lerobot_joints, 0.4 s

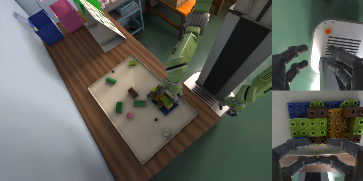R joints -25 -37 79 65 129 133 -114, 396 -60 812, 3 -2 -100, -2 -100 2, 26, tips 19 -20 131, 18 22 131, -18 7 129, -18 -7 129. L joints -7 -42 -6 111 159 74 -98, 125 192 559, 0 0 -100, 11 -99 0, 40, tips 18 28 146, 18 -28 146, -18 -28 146, -18 28 146. Torso joints 660. Base. Camera 640 134 1516, -16 -43 -89, -76 62 -17
{"right_j1.pos": -24.7, "right_j2.pos": -37.4, "right_j3.pos": 79.1, "right_j4.pos": 64.8, "right_j5.pos": 129.0, "right_j6.pos": 133.4, "right_j7.pos": -113.7, "right_grip.pos": 20, "right_thumb_x.pos": 18.9, "right_thumb_y.pos": -19.9, "right_thumb_z.pos": 130.7, "right_index_x.pos": 18.4, "right_index_y.pos": 21.8, "right_index_z.pos": 130.6, "right_middle_x.pos": -18.4, "right_middle_y.pos": 7.0, "right_middle_z.pos": 129.1, "right_ring_x.pos": -18.4, "right_ring_y.pos": -7.1, "right_ring_z.pos": 129.0, "left_j1.pos": -6.6, "left_j2.pos": -41.6, "left_j3.pos": -6.0, "left_j4.pos": 110.7, "left_j5.pos": 159.3, "left_j6.pos": 74.4, "left_j7.pos": -97.9, "left_grip.pos": 31, "left_thumb_x.pos": 18.4, "left_thumb_y.pos": 27.9, "left_thumb_z.pos": 146.2, "left_index_x.pos": 18.4, "left_index_y.pos": -27.7, "left_index_z.pos": 146.4, "left_middle_x.pos": -18.4, "left_middle_y.pos": -27.7, "left_middle_z.pos": 146.4, "left_ring_x.pos": -18.4, "left_ring_y.pos": 27.7, "left_ring_z.pos": 146.4, "t1.pos": 660.3, "forward.pos": 0.0, "left.pos": 0.0, "turn_left.pos": 0.0}

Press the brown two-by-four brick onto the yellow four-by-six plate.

{"right_j1.pos": -22.8, "right_j2.pos": -35.7, "right_j3.pos": 81.4, "right_j4.pos": 62.9, "right_j5.pos": 126.1, "right_j6.pos": 137.4, "right_j7.pos": -112.2, "right_grip.pos": 25, "right_thumb_x.pos": 18.9, "right_thumb_y.pos": -22.2, "right_thumb_z.pos": 130.3, "right_index_x.pos": 18.4, "right_index_y.pos": 25.1, "right_index_z.pos": 130.5, "right_middle_x.pos": -18.4, "right_middle_y.pos": 20.1, "right_middle_z.pos": 130.2, "right_ring_x.pos": -18.4, "right_ring_y.pos": -19.8, "right_ring_z.pos": 130.2, "left_j1.pos": -6.6, "left_j2.pos": -41.6, "left_j3.pos": -6.0, "left_j4.pos": 110.7, "left_j5.pos": 159.3, "left_j6.pos": 74.4, "left_j7.pos": -97.9, "left_grip.pos": 32, "left_thumb_x.pos": 18.4, "left_thumb_y.pos": 28.2, "left_thumb_z.pos": 146.2, "left_index_x.pos": 18.4, "left_index_y.pos": -28.2, "left_index_z.pos": 146.4, "left_middle_x.pos": -18.4, "left_middle_y.pos": -28.2, "left_middle_z.pos": 146.4, "left_ring_x.pos": -18.4, "left_ring_y.pos": 28.2, "left_ring_z.pos": 146.4, "t1.pos": 660.5, "forward.pos": 0.1, "left.pos": -0.1, "turn_left.pos": 0.0}
